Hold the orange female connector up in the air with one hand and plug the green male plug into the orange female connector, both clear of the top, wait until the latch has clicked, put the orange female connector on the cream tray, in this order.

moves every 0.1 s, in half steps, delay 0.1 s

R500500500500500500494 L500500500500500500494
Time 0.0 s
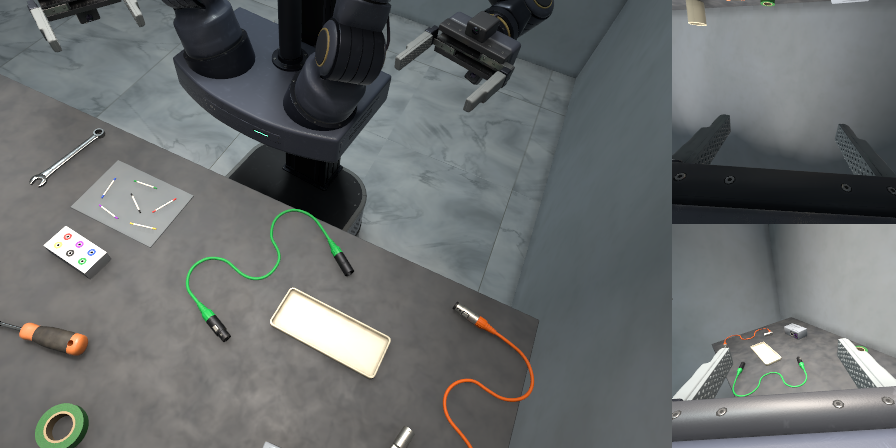C558 R420606393554507416416503446110e406558504 L538602372431507428572495431110e530559462

R514504495504500502500 L505504490500504494500
R537512484508500506488 L513512475501510488488
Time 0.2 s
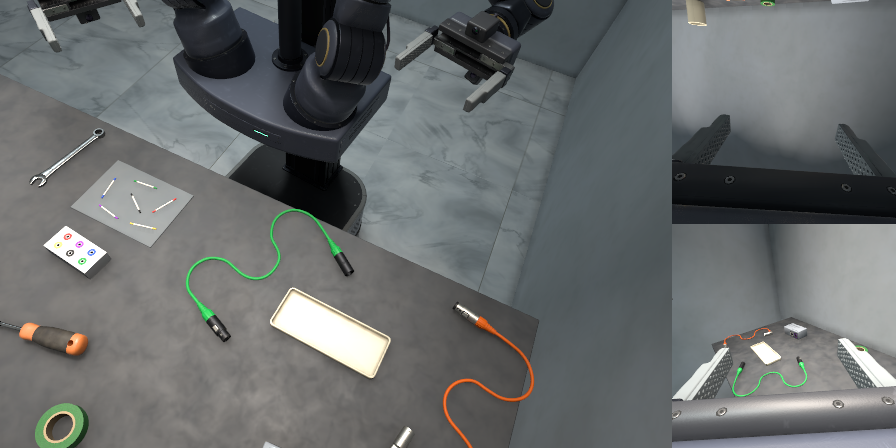C558 R420607393554507416416503447110e406558504 L538603372431507428572495431110e530559462

R559520475513500509500 L522522461503518480500
R572528468517502511494 L529528450503522476487
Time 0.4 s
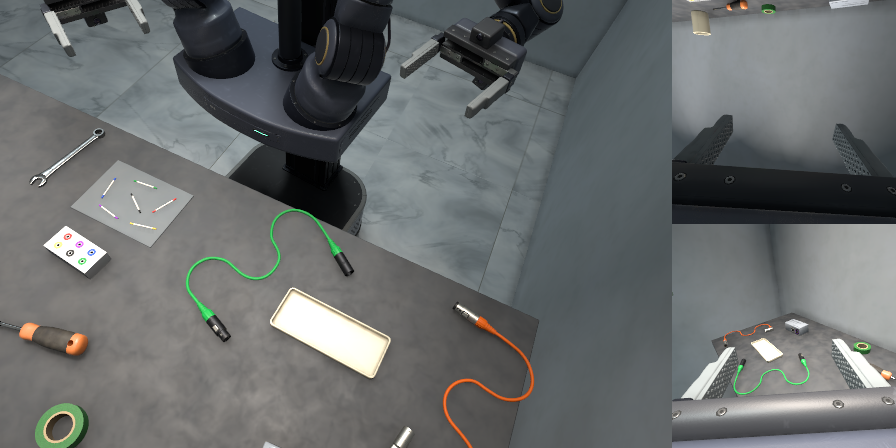C558 R425608391553512416416503446098e406558504 L540604369428512431568492427098e533559458

R578532465521502513500 L531532444502522472500
R578532467521502513494 L529534446502522472494
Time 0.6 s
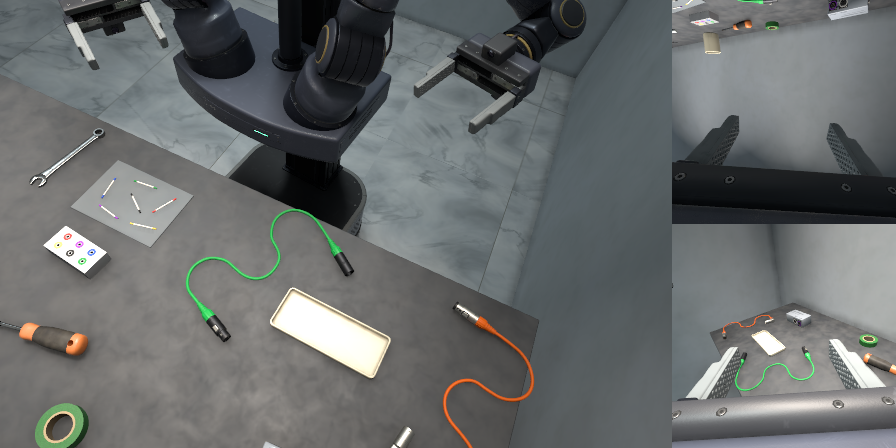C558 R433611387552520417415503447092e404558502 L543607363424519438561486422092e537557449

R576532470519500513500 L529534448500524472500
R574534470519500513494 L531536450502524470494
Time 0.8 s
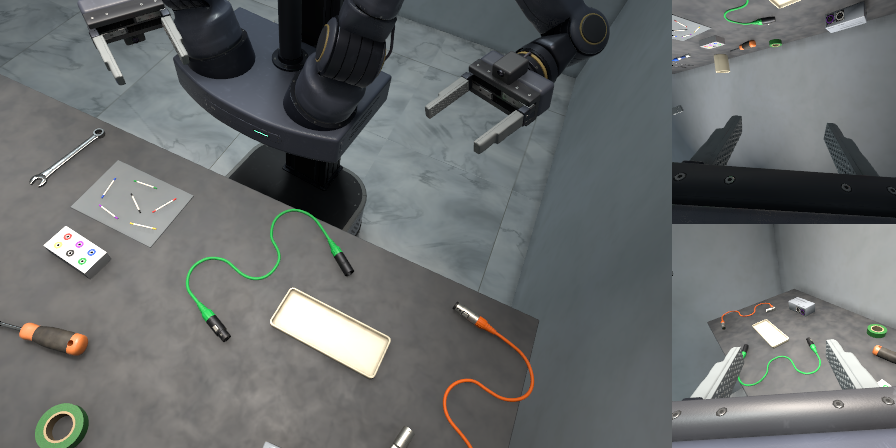C558 R442615383551528418415503448086e403558498 L546611357422528444552481417086e540557437

R572536470521502513500 L529538450502524470500
R570536472521502513494 L529538452502522472494
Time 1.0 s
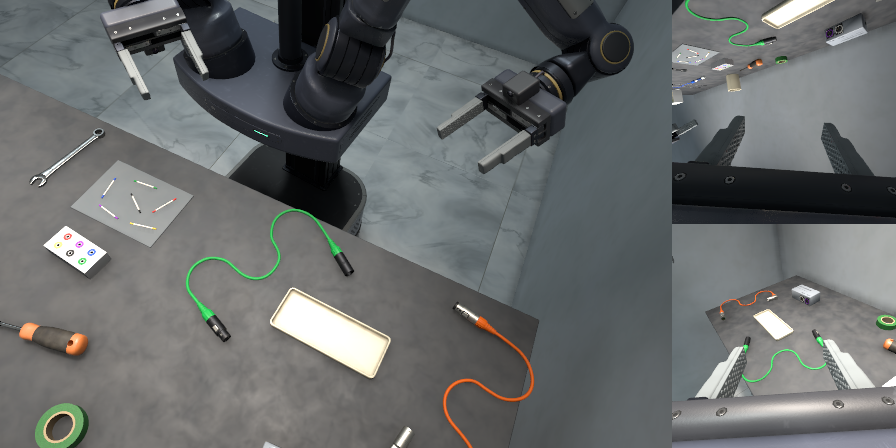C558 R450619379549536421415503448080e402557492 L550615352421537452542476412080e540557424

R563534476519500511500 L528534458501520476500
R549526481514500507500e517498447 L522528469501516480500
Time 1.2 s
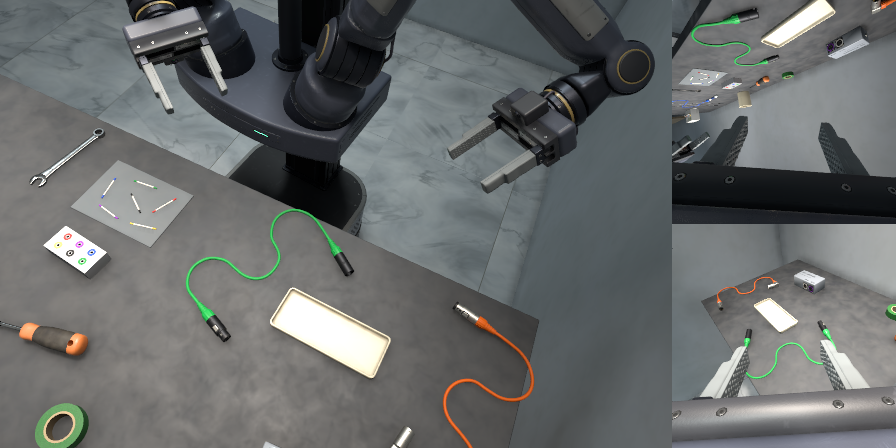C558 R457623376547545424414503449074e402557485 L553619347421545459532473409074e539559412

R541522486512500507500e542490462 L517524475501514482500
R541522486510500507494e566486468 L517524475501514482494
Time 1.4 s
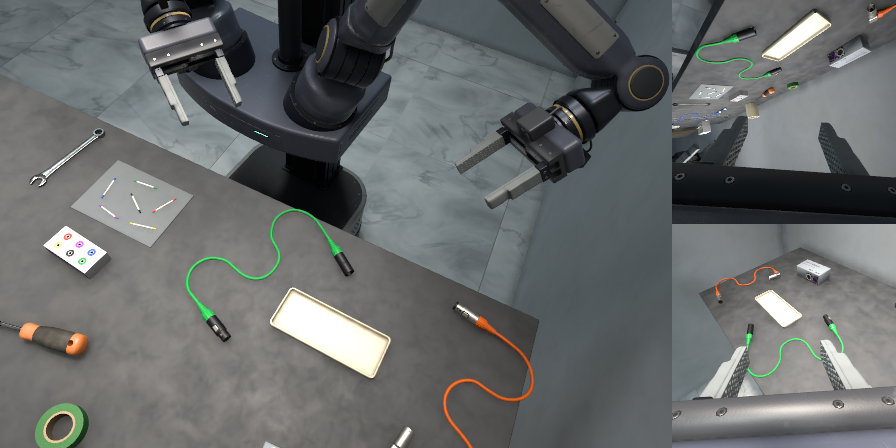C558 R462625374546549426414503449074e403557479 L555622343422551464524471407074e539562404

R543526485512502507500e582486471 L520528473501516480500
R545530483515502509494e595490475 L522530469501518478494
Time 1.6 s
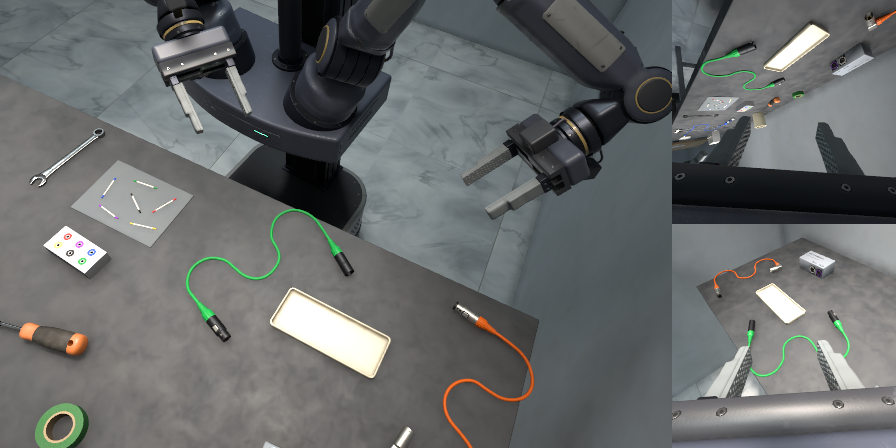C558 R466628372544554428414503449068e410555475 L557625340424556468517470406068e539564399

R551534483517502511500 L524534467501520476500
R555538481519502511494 L526540464502522474494
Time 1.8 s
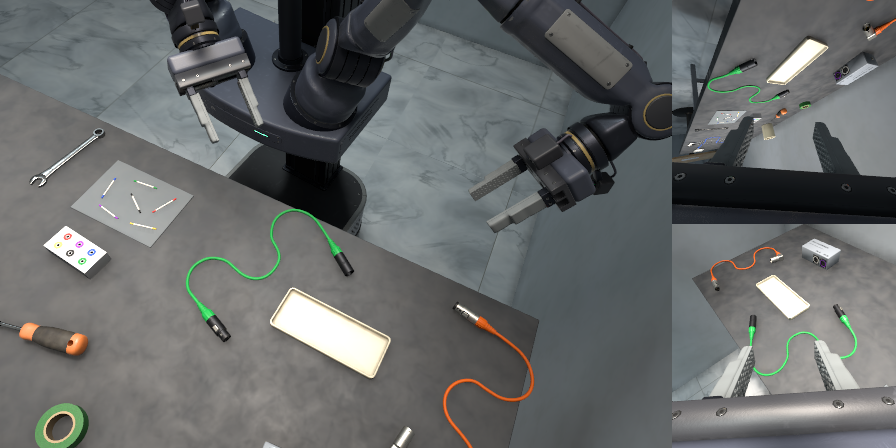C558 R471632370542559431413503450062e419554472 L560629336427563474508469405062e539567393

R559540479519502513500 L528544462502522472500
R559544479519502513500 L528546460502522470500
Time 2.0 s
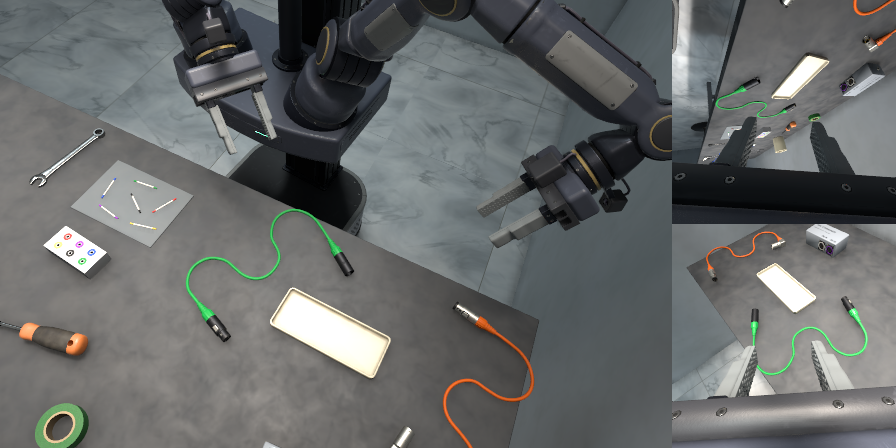C558 R477636367539566435413503451056e432554469 L562633332431570480497470405056e540571388

R557546481519500513500 L530548462502524470500
R553546481519500513500 L528548462500524472500
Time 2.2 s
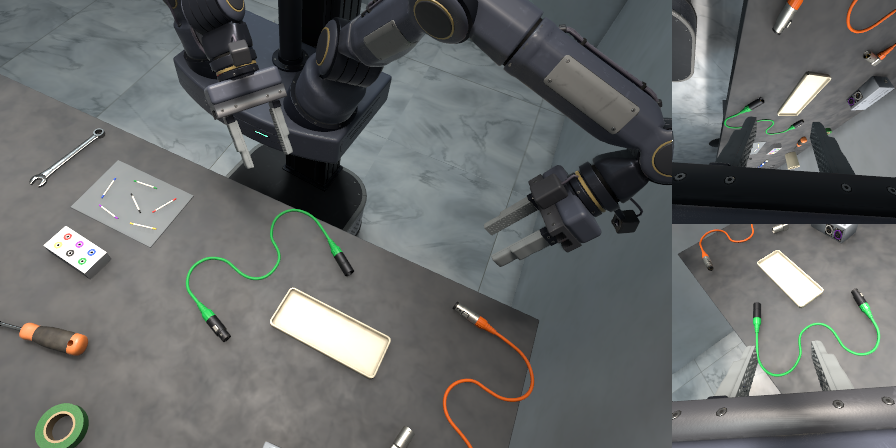C558 R484641365535572440413502451056e445557466 L566638328438577486486472405056e540575382

R553546481519502513500 L528548464500524472500
R553548483521502513500 L528550466502524470500
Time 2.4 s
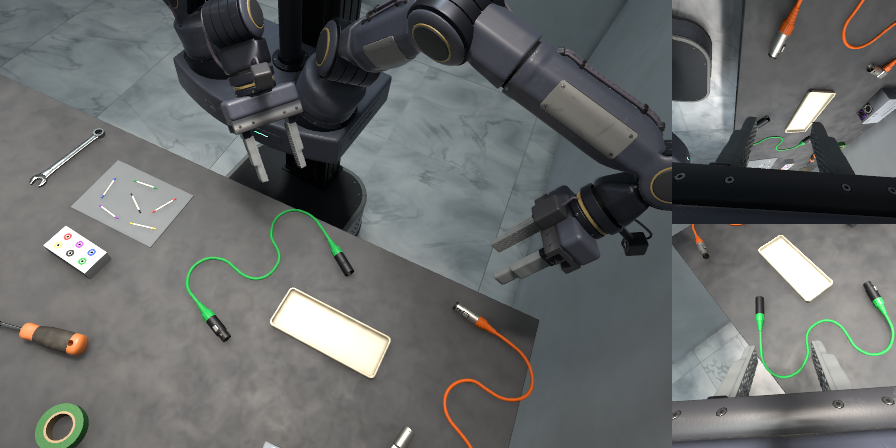C558 R489646362531578445413501451056e455560463 L568644324445583492475474407056e540579377

R551548485521502511500 L528550466502524470500
R547550485519500511500 L526550466500524470500
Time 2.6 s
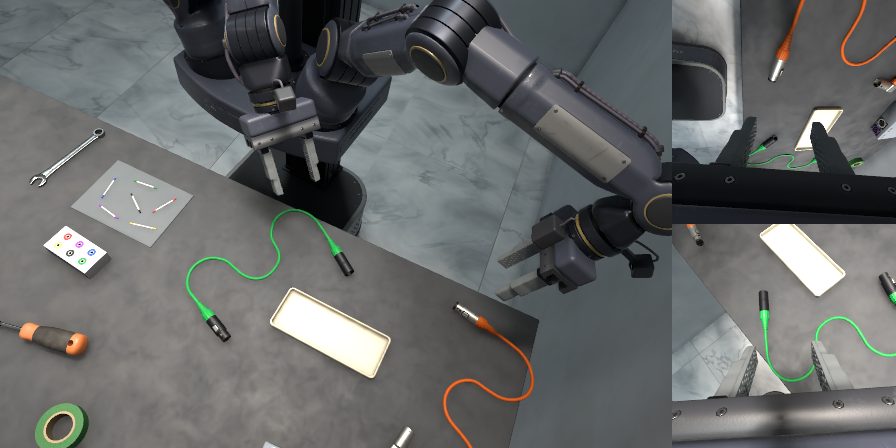C558 R495651360527583451412501452056e465566459 L572649320453588497464478409056e540584373

R545548485517500511500 L526548468500522472500
R539544486517500511500 L522544473500520474500
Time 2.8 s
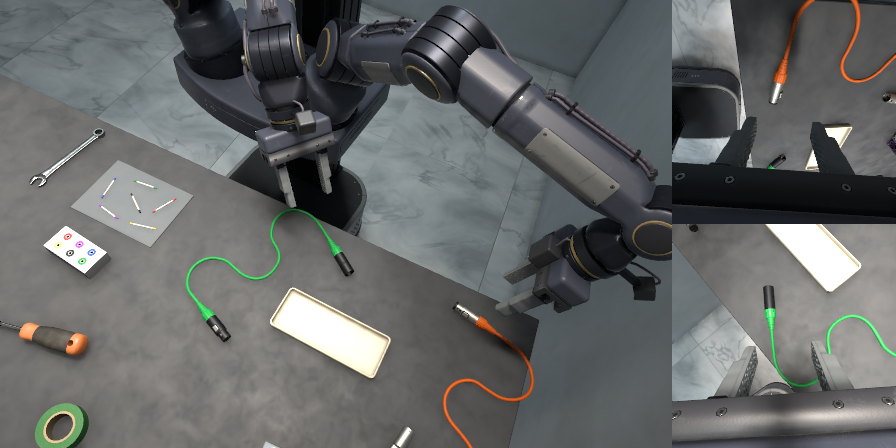C558 R500656358524587457412501452056e471571455 L575655316463593501454483413056e539588369

R531536490515502509500 L519536481501516480500
R522526495510502505500 L513526485501512484500
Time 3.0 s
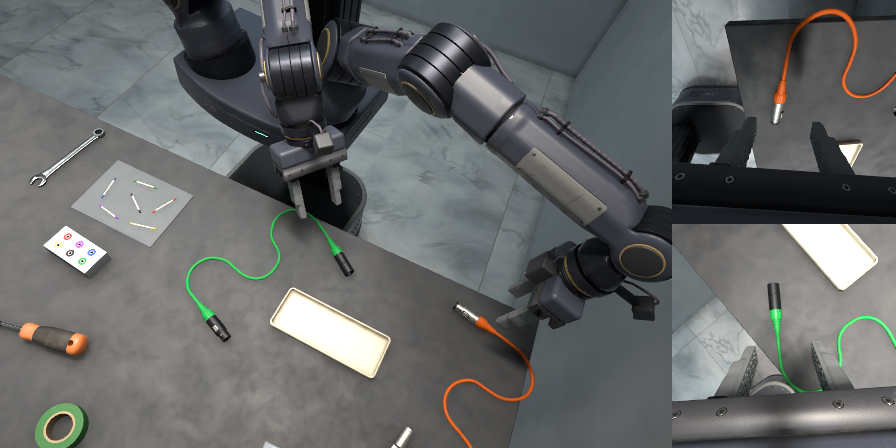C558 R504661357520591463412500453056e477577451 L577659313471596504447488416056e539592366

R514516499506500504500 L510516493501508490500
hold
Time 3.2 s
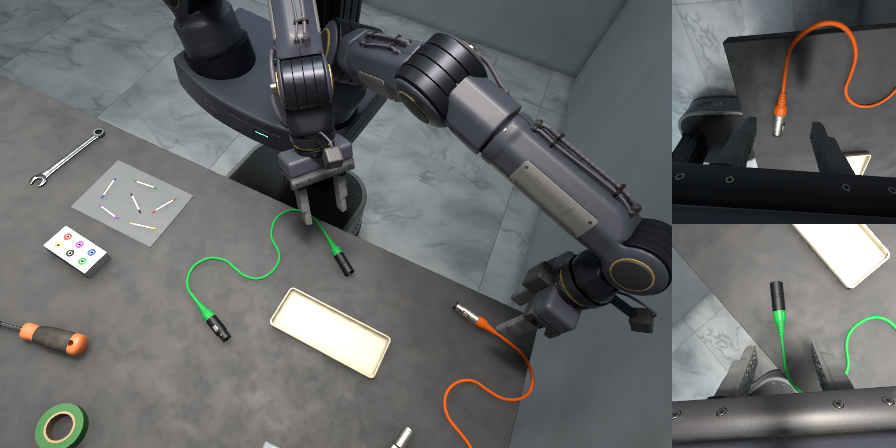C558 R506664356518592466412500453056e480581448 L578662312477597506443491418056e538594365

hold
hold
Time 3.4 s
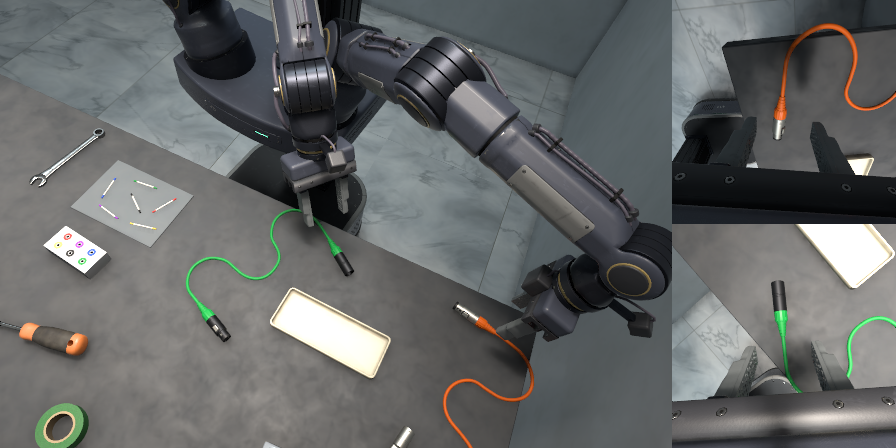C558 R506664356517593467412500453056e480582447 L578663311477597506442491419056e538595364

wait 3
R498496504 L498496504
L498496506
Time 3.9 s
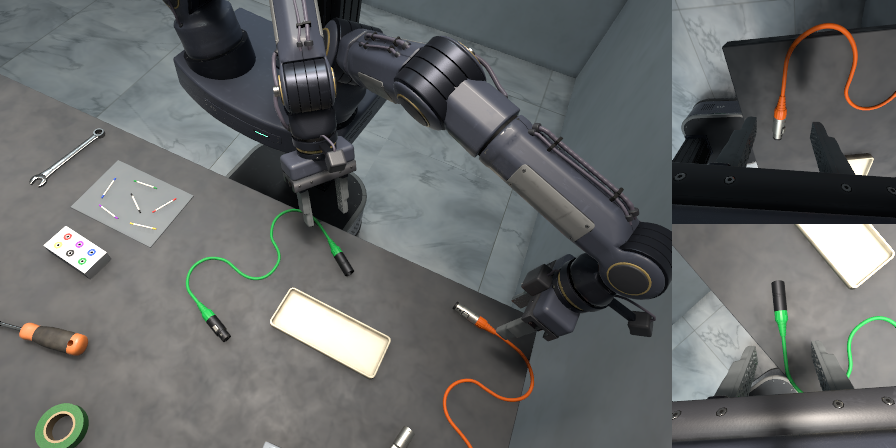C558 R506664356518593467412500453056e480582448 L578663311477597506442491419056e538595364

hold
hold
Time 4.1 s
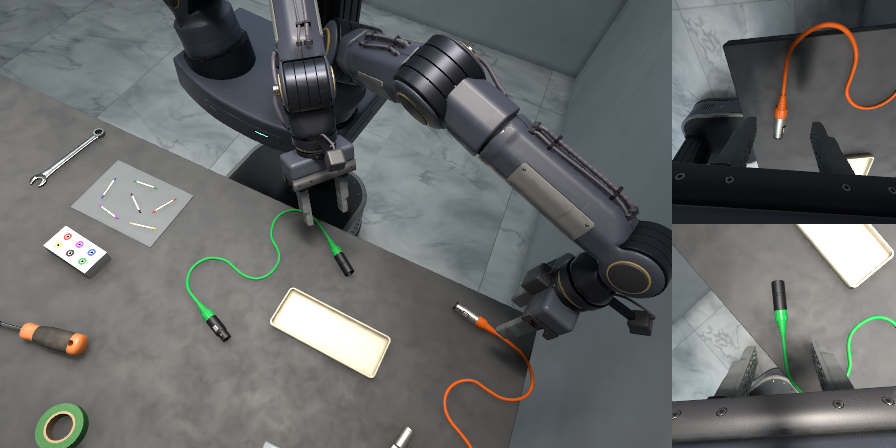C558 R506664356518593467412500453056e480582448 L578662312477597506442491419056e538594364

R500500502500500500476 L500500502500500500476
R504512498 L500514500502502500500
R508528492502498500500 L498530498504502500500
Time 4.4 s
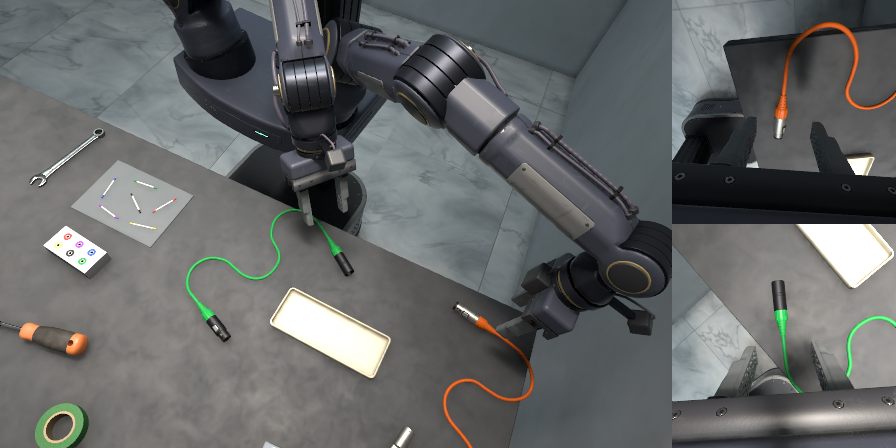C558 R506664356518593467412500453056e480582448 L578663312477597506442491419056e538594364

R509542485504498502500 L498544498508504502500
R509544483504498502500 L496548500508506502500
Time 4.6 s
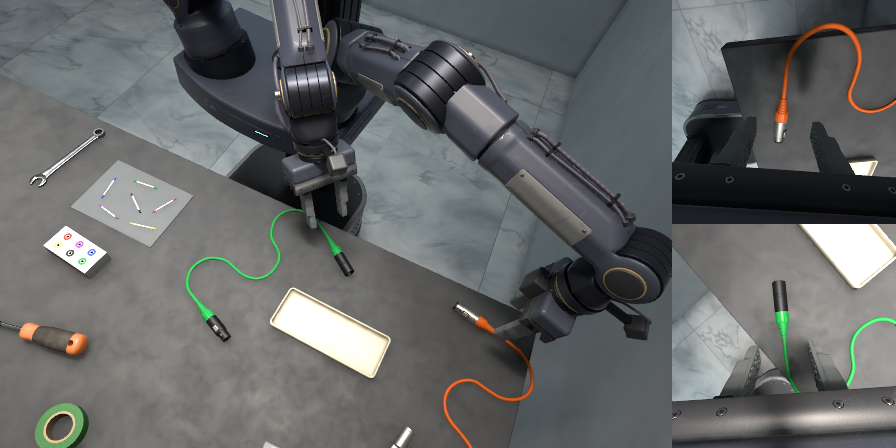C558 R507667355518593467412500453042e481584446 L578666311477597508441493419056e538597363

R509546485502498502500 L494548504
R507540488502498502500 L492540506e491518486
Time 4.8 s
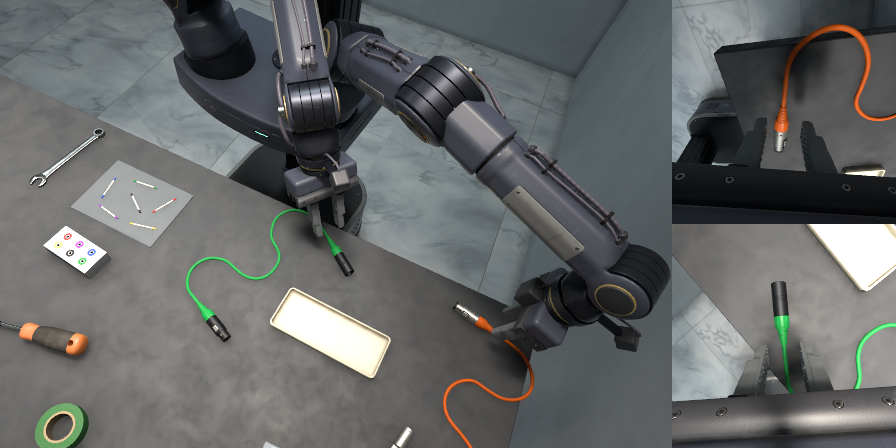C558 R508672353517594469412500452032e482587442 L578671311477597512440495420032e539601361

R506532492 L490530507
R504522496 L492522504
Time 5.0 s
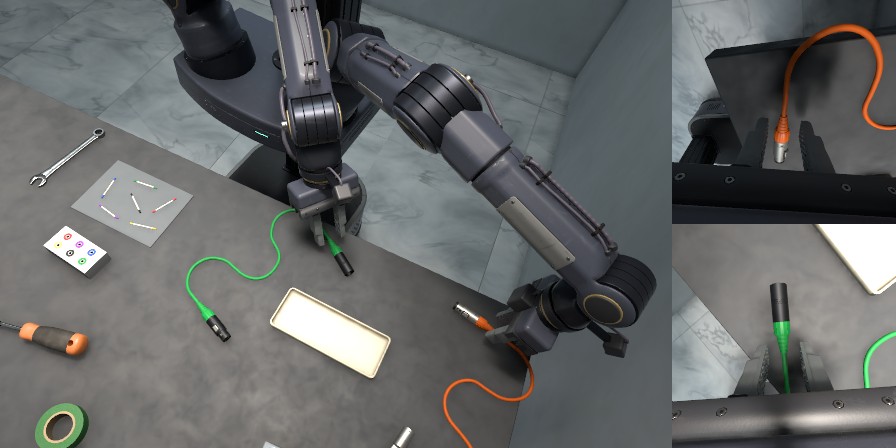C558 R509676351516594470413500451032e482591440 L577676312477597512439495421032e538602360

R502510500 L496510504
R500502500
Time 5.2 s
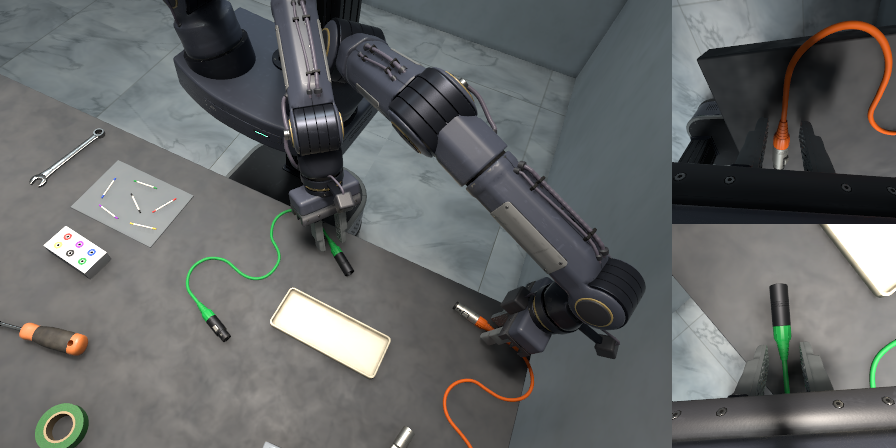C558 R510679351516594471413500451032e483593438 L577679312477597512439495421032e537603359

hold
R498498502500500500468 L498498504500500500468
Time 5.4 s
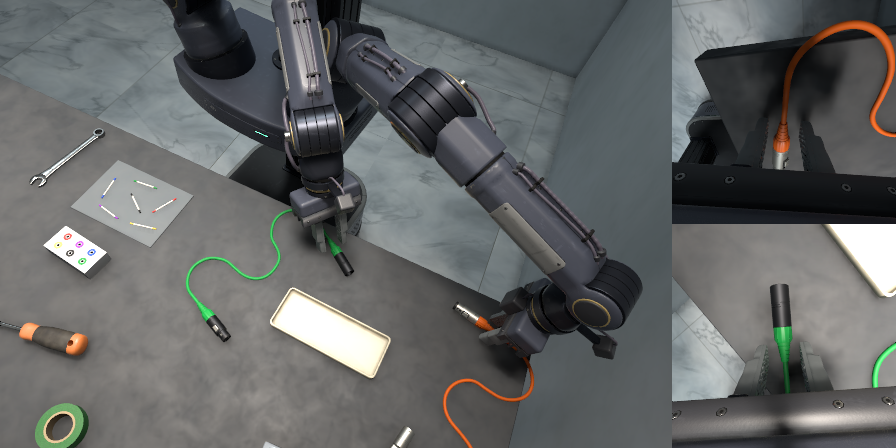C558 R510679350516594470413500451032e483593438 L577679312477597512439495421032e537603359

hold
hold
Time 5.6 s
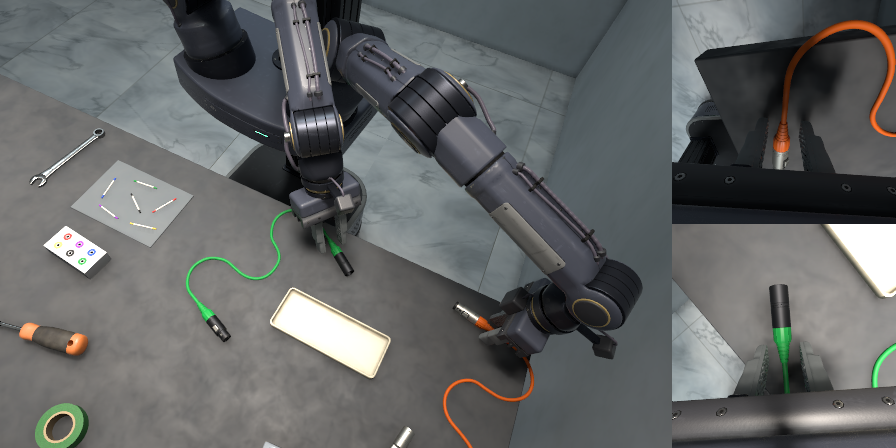C558 R510680350516594471413500451032e483593438 L577679312477597512439495421032e537603359

hold
hold
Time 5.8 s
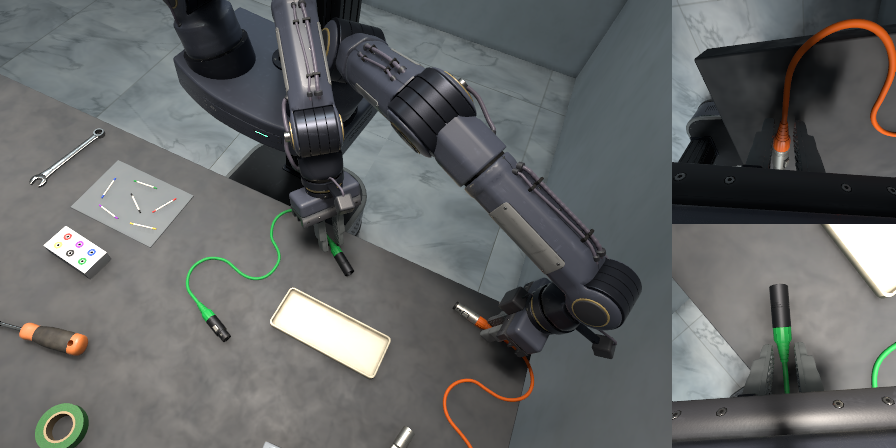C558 R510679350516594471413500451014e483593438 L577679312477597512439495421013e537603359

hold
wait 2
R506484498496496492500 L484488507504492506500
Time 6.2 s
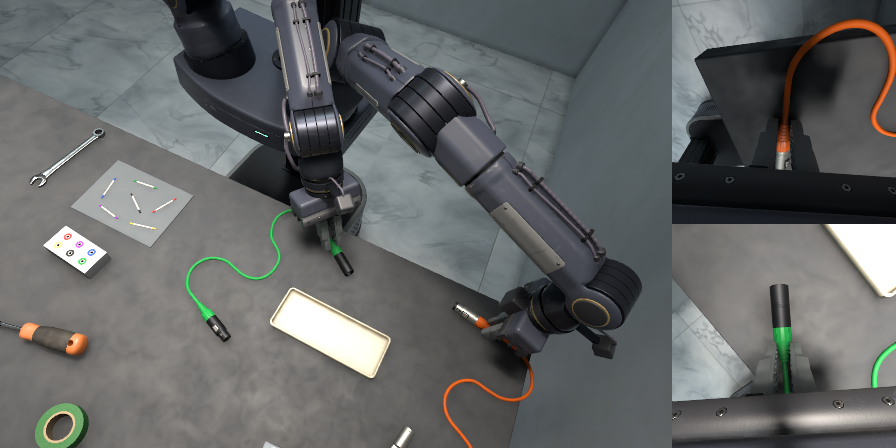C558 R510679350516594471413500451012e483593438 L577679312477597512439495421012e537603359

R512468493491490482500 L469480510509484512500
R517458489487486475500 L453474515513480515500
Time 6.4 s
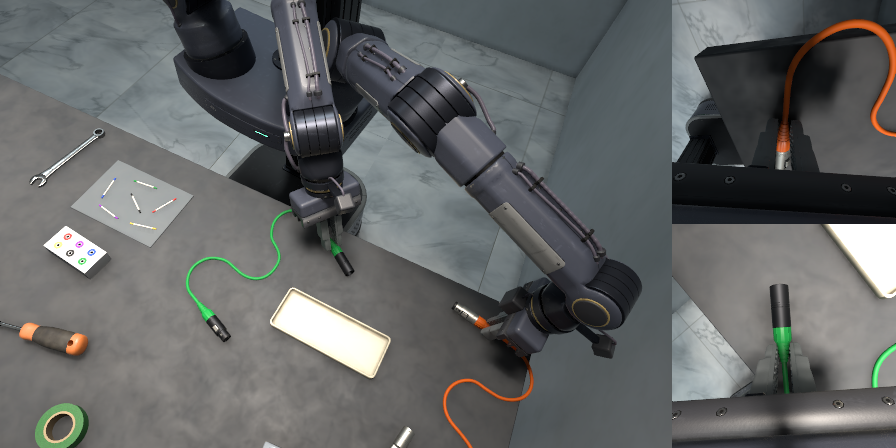C558 R510679350518594470413501450012e482592438 L576679312475596513441495419012e537602360

R523454487486484471500 L445472517515476519500
R525456485486484469500 L441472517515474521500
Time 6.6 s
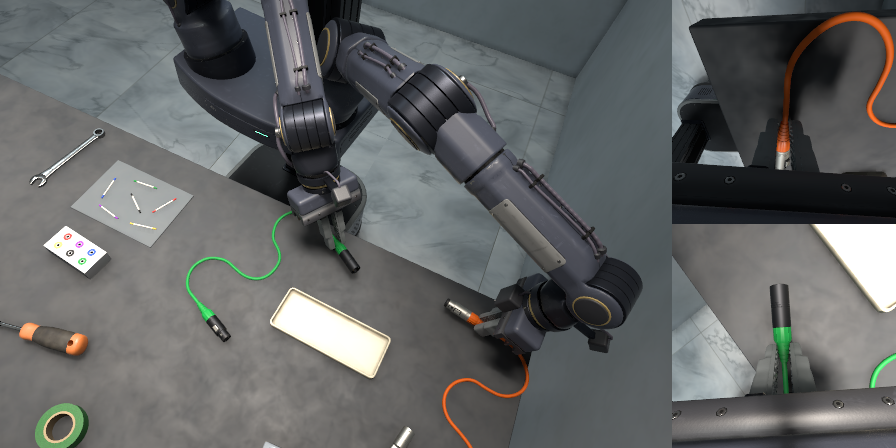C558 R512674349528590467416506446012e478588437 L571676314469594515447496415012e536601360

R525458485484484469500 L441474517515472523500
R525464485484482469500 L439478520517472523500
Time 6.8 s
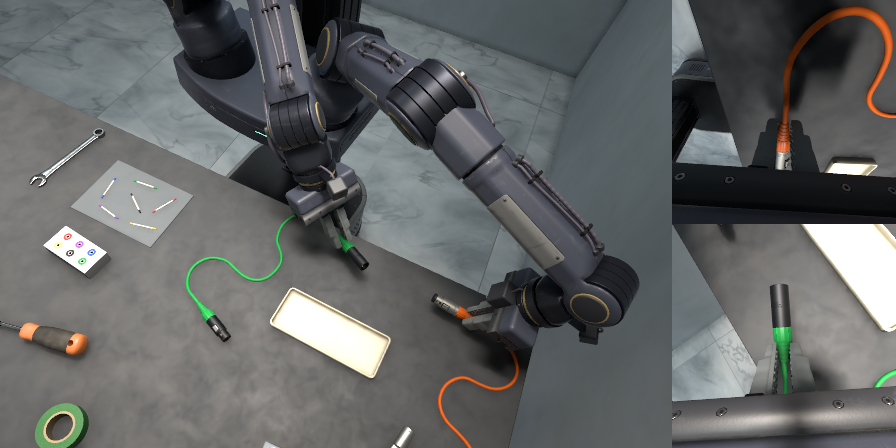C558 R515670347539585465420512441012e471584435 L565673315461591517456498410012e536600361

R525468487486482471500 L441480519517474521500
R525472485484482469500 L439482520515474521500
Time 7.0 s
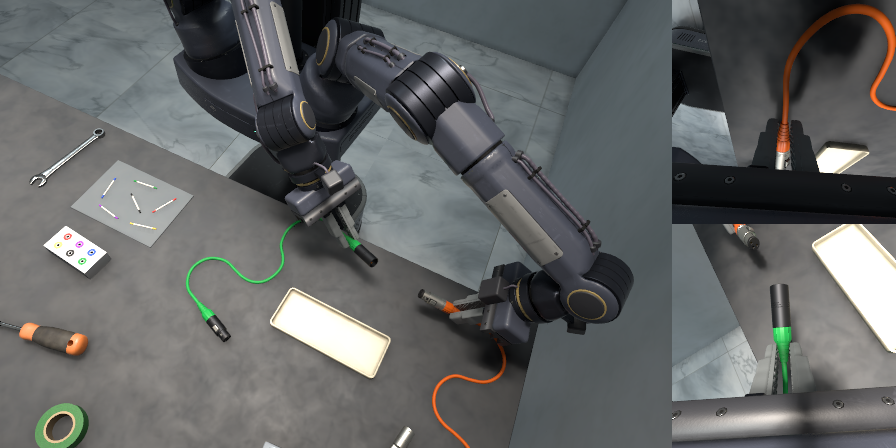C558 R517666345551578463426517435012e464582432 L559671317452586518465500406012e535598361

R527476484484482469500 L439484520515474521500e486486505
R525480485484482469500e435528448 L437486520515472521500
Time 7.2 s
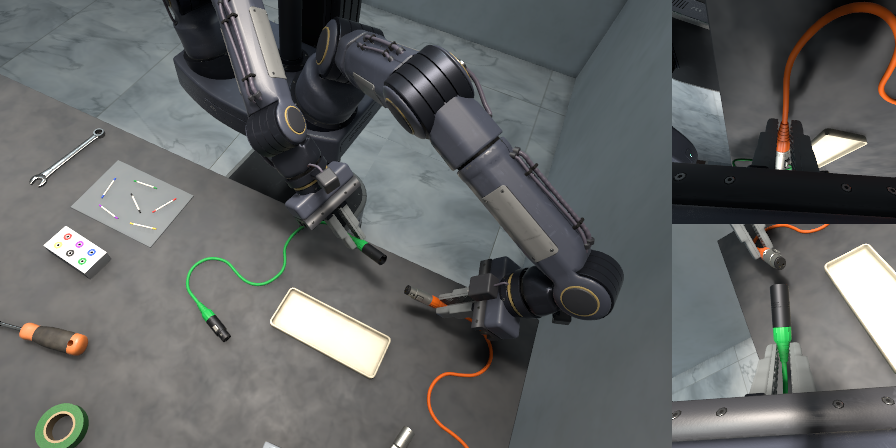C558 R520664343561570462432521429012e457582427 L553670319444581518474504403012e534596362

R527484484486482469500e441538449 L439488520515474521500
R523490487486484473500e449544453 L447490517513478519500
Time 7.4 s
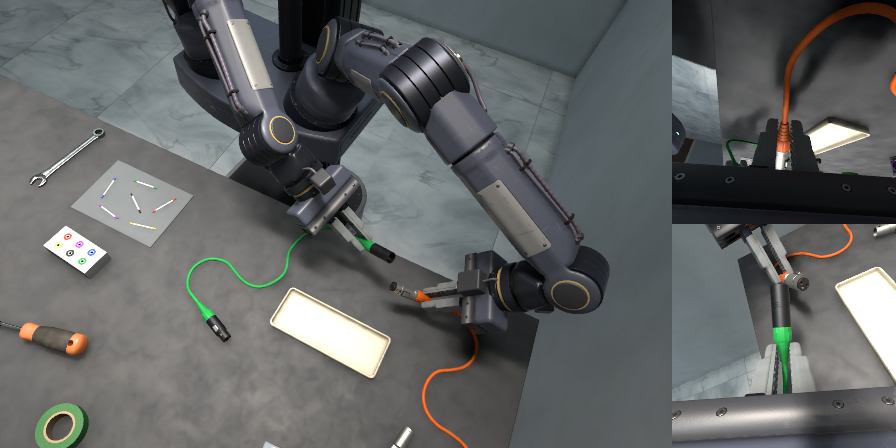C558 R523662341570560463439524424012e450585422 L546669321437576516484508402012e532594363

R519492489489488479500e460542460 L457494515511482515500
R512494495493494486500e479528477 L475496509506488508500
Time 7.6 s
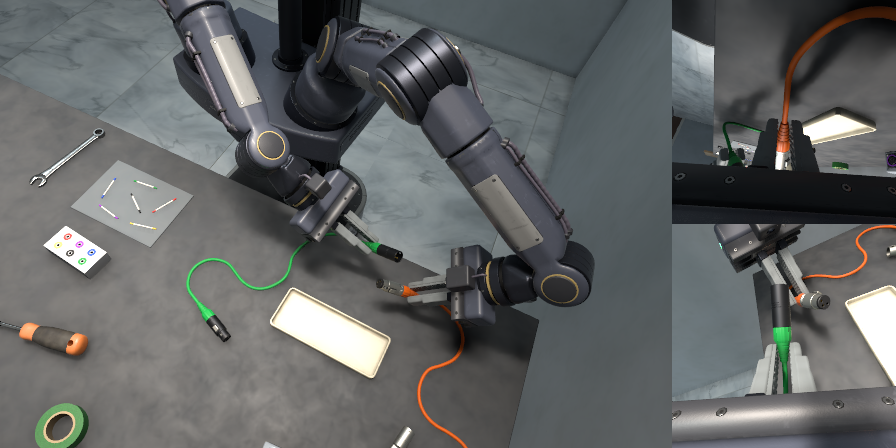C558 R526661339578551464446526420012e444589417 L540668322430570514492512401012e531592364

Re494512492 L492496504
R500498504
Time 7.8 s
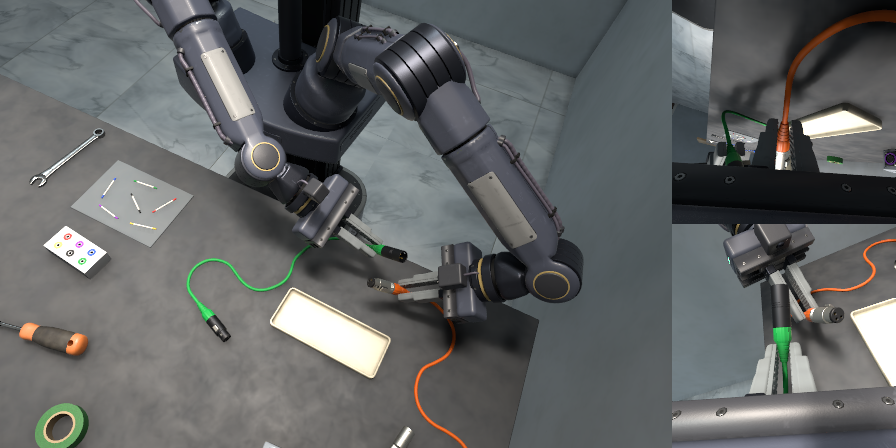C558 R527660338582546465450526417012e441592415 L537667323427567513496515401012e530591364

hold
R498498504502500500500 L498498502498502500500
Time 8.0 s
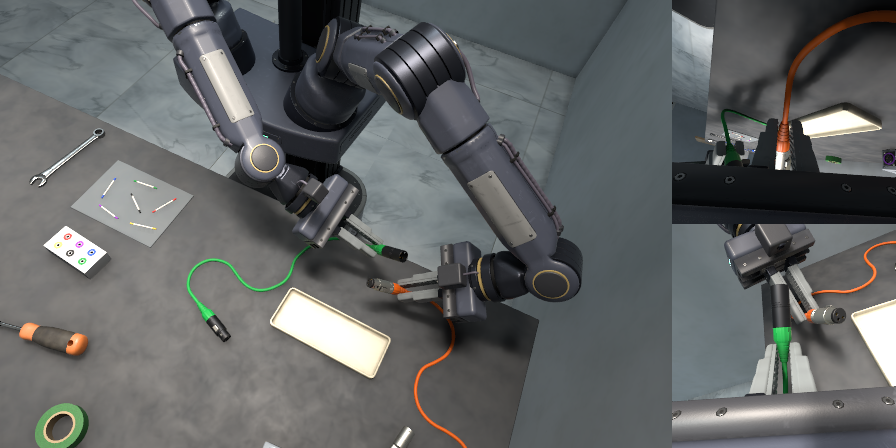C558 R527660338582545465450526417012e441592414 L537667323427567513496515401012e530591365

R496496506510498495500 L496498498490506503500
R495494510518498491500 L496496494482508507500
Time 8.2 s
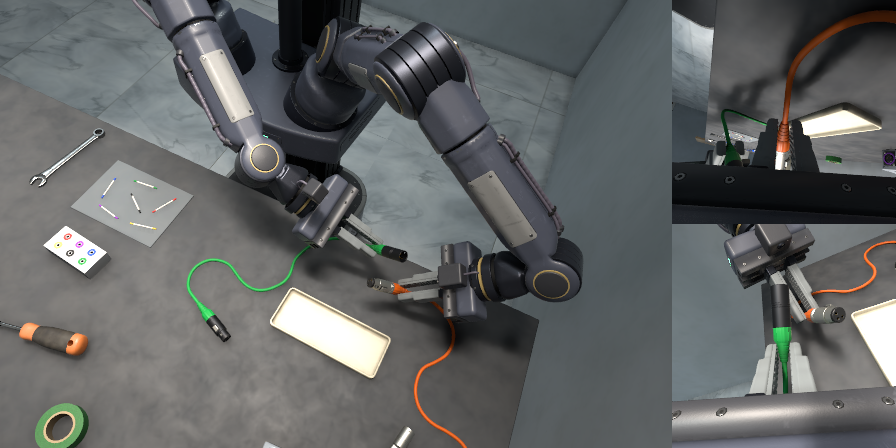C558 R527660338582546465450527418012e441592415 L537667323427567513496514401012e530591365

R491496513527500486500 L496496492475512509500
R489494515531500484500 L493494490469514510500
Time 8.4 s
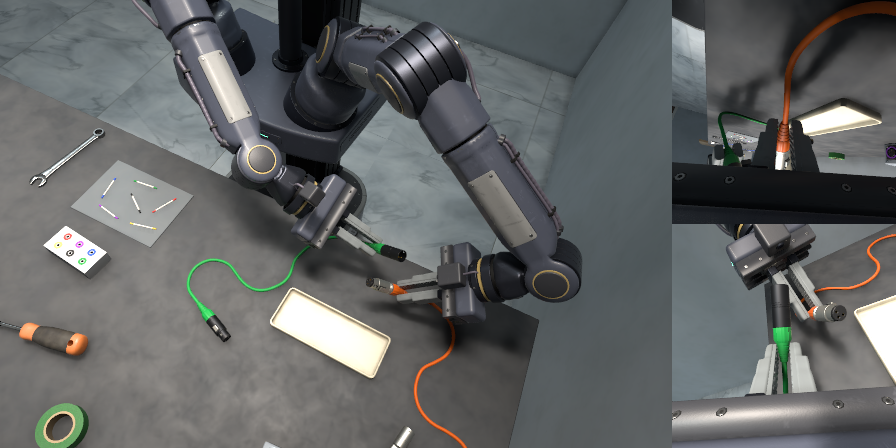C558 R527660339584545469452533419012e441593414 L537667322426566511493508401012e531591365

R489492515533498482500 L491492488465516510500
R489492515535498482500 L491492486465516510500
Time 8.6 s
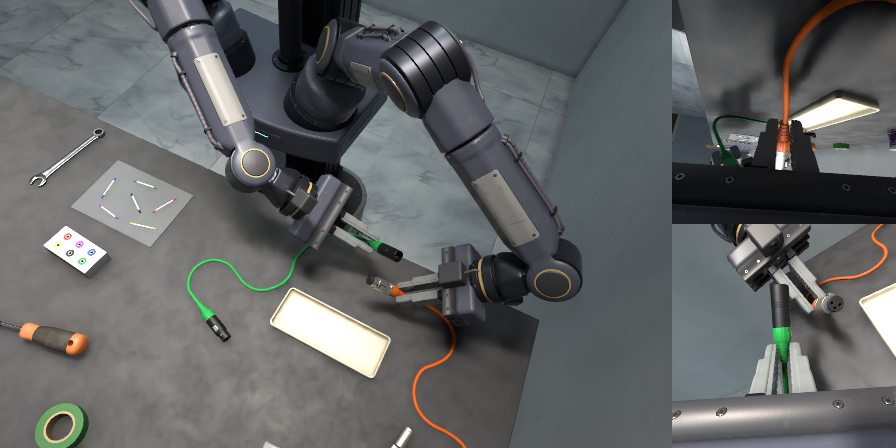C558 R526659340586544473454545424012e440593414 L536667321424564508487497401012e532590365

R489492515535498484500 L491492488467514510500
R489492513533500484500 L491492488467514510500
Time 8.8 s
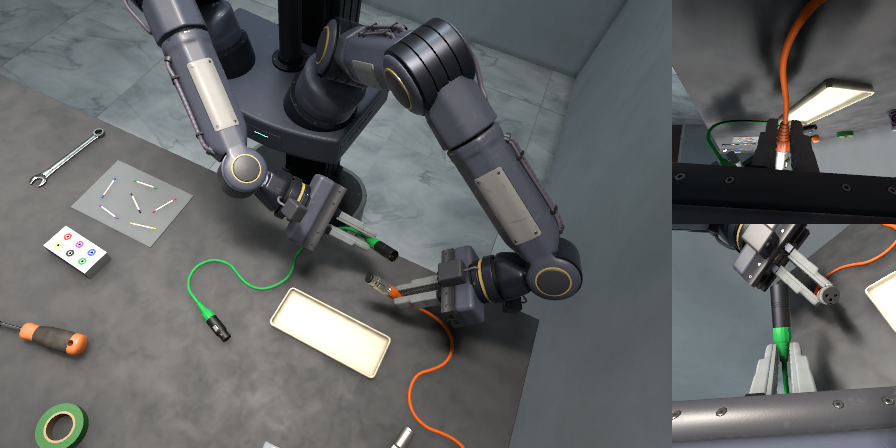C558 R524659342589541479458557430012e439595413 L535666320422562504482484403012e534590366

R489490513533500482500 L491490490467516510500
R491492513533498482500 L491490490467516510500
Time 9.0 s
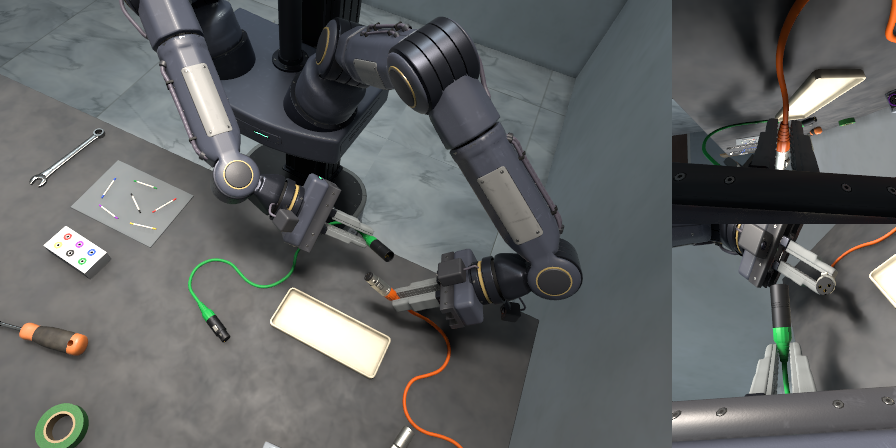C558 R523658343591538484461568438012e438596412 L534666318420560501478471407012e535590367

R489492511533498482500 L489488491467516510500
R489492511535498482500 L489488491467514510500e508508496
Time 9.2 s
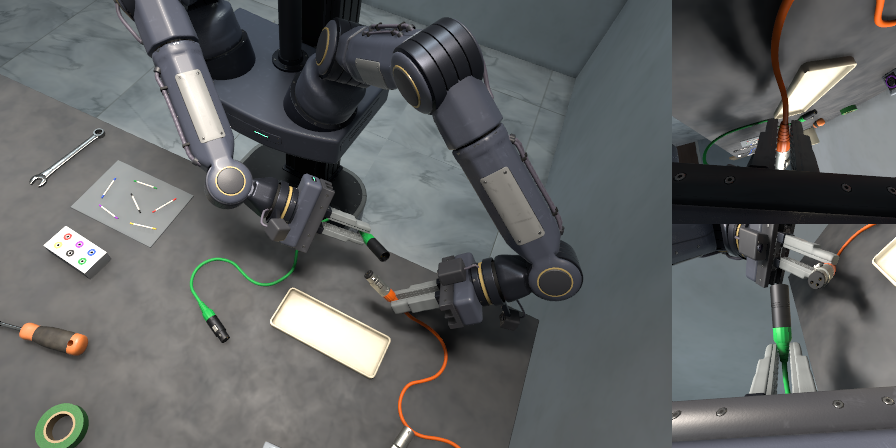C558 R522657344594533489466577446012e436598411 L533665317417556499474460412012e536590367

R487490511535500482500 L490488493465514510500
R489490511533500482500 L488488493465516510500
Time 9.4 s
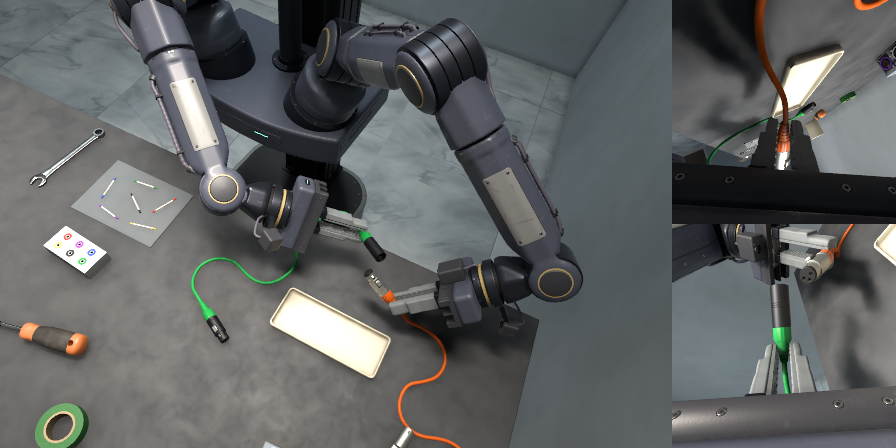C558 R521657345596528494472586457012e435600409 L532664316415553497471448420012e537590367

R488490509533498482500 L490488495467516510500
R488490507533498482500 L490488495467516510500
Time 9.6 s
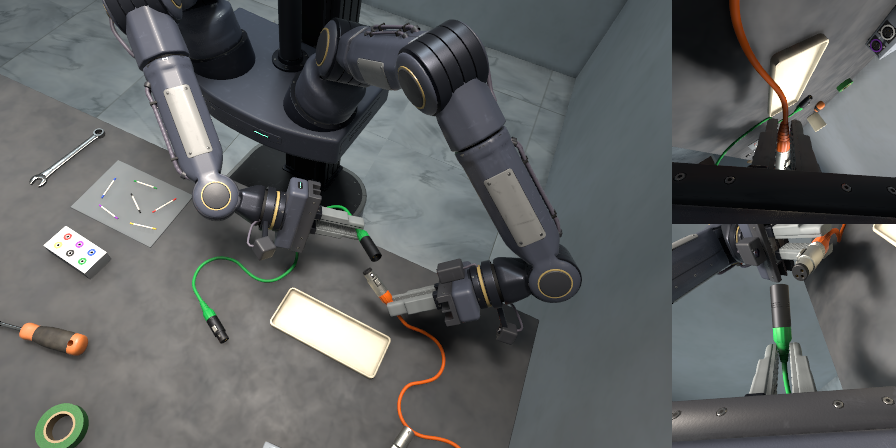C558 R520656345597522496478592468012e433602408 L531663315413549495469437429012e538591367

R488490507535498484500 L490486495467516512500
R488490507533500484500 L488486497467516510500
